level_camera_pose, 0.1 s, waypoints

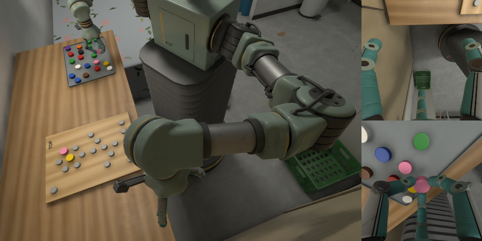R -487 719 922, 0 100 0, 85 0 52, 26, tips 0 -21 146, 18 11 146, -18 11 145. L -44 496 120, 0 100 0, -75 0 66, 142, tips 0 82 147, 71 -41 147, -71 -41 147. Base. Camera 1574, -3 85 53, 100 4 0
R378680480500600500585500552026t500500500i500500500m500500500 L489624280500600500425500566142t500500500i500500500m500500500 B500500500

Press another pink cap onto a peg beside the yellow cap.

R380678449500600500582499558012t500509496i488493494m512494494
